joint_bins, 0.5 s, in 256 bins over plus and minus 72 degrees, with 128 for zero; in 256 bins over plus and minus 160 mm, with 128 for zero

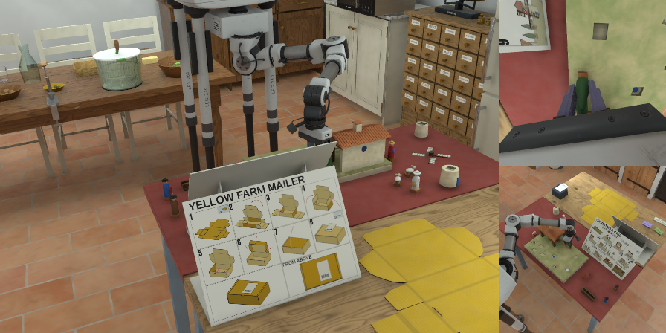R joints -49 100 98 98 82 81 29, 766 5 95, 0 1 -100, -97 -23 0, 23. Torso joints 632. Base. Camera 2059 -751 847, -82 33 -46, 40 92 -5

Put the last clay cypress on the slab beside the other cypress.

128 127 129 127 128 128 128 0 128 128 128 128
